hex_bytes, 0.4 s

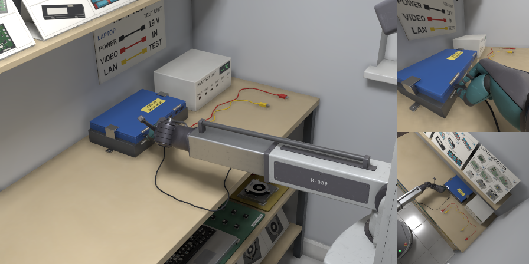R -189 1004 1685, -57 71 41, 45 -15 88, 0, tips 15 39 120, 16 59 122, 7 33 70, -8 29 64, -17 31 56. Base. Camera 1074, -1 51 86, 100 2 0

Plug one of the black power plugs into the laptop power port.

8067F080861E7BA624FFF800800800800800800800800800800800800800800800800800800
